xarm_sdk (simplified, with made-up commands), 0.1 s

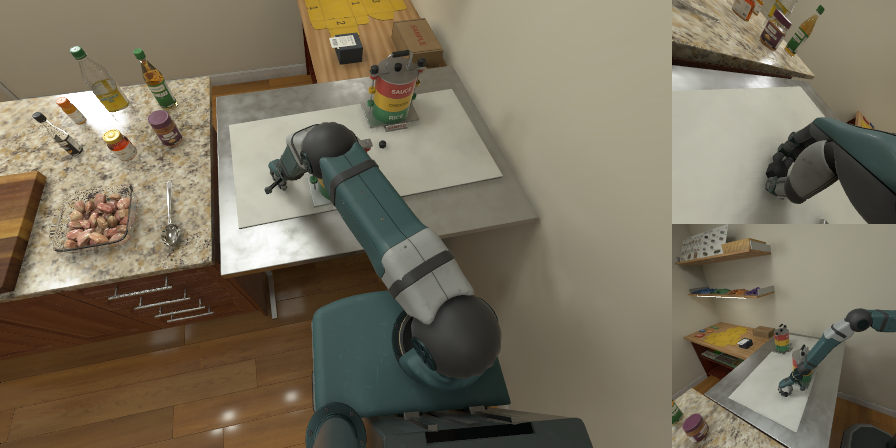R 655 314 28, 0 0 -100, 89 45 0, 20, tips 15 27 124, 24 62 125, 6 63 125. Base. Head -4 62. Camera 4 168 934, 46 -3 -88, -7 -100 0
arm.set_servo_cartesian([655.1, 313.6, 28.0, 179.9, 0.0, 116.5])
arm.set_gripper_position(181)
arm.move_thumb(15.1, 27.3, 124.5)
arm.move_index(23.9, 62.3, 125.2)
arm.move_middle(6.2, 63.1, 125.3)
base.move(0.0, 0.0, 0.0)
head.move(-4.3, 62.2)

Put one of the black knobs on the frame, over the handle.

arm.set_servo_cartesian([655.1, 313.6, 28.0, 179.9, 0.0, 116.6])
arm.set_gripper_position(35)
arm.move_thumb(16.0, 40.3, 120.8)
arm.move_index(22.8, 56.6, 123.5)
arm.move_middle(6.2, 58.6, 123.0)
